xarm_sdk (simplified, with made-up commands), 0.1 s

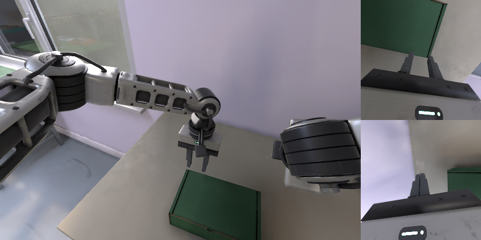R 416 -164 282, 64 -34 -69, -74 0 -68, 0. L 444 53 144, -10 1 -99, 10 100 0, 36. Base. Camera 123 22 569, 76 20 -62, 25 -97 0
right.set_servo_cartesian([416.0, -164.0, 281.6, -135.8, -14.3, -103.6])
right.set_gripper_position(1)
left.set_servo_cartesian([444.5, 52.6, 144.5, -179.9, -5.8, 174.4])
left.set_gripper_position(276)
base.move(0.0, 0.0, 0.0)

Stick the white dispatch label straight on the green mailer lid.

right.set_servo_cartesian([397.4, -120.0, 248.4, -134.0, -13.4, -106.0])
right.set_gripper_position(3)
left.set_servo_cartesian([444.5, 52.4, 144.5, -179.9, -5.8, 174.3])
base.move(-0.2, 0.0, 0.0)
